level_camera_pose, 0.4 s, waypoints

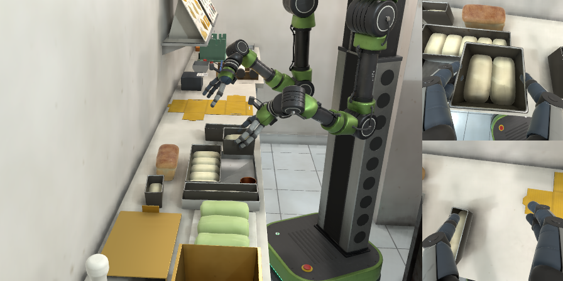R 0 588 1758, -56 82 -11, -19 0 98, 119, tips 0 -69 146, 12 68 147, -12 68 147. L 106 604 1406, -72 70 3, 4 1 100, 102, tips 0 59 146, 12 -61 147, -12 -60 147. Base. Camera 726, 0 41 91, 100 -1 0
R500647690444582489481500598119t500500500i500500500m500500500 L526651601428570503504501600102t500500500i500500500m500500500 B500500500

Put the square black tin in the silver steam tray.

L526655602428570501502500600087t500472500i500527501m500527501
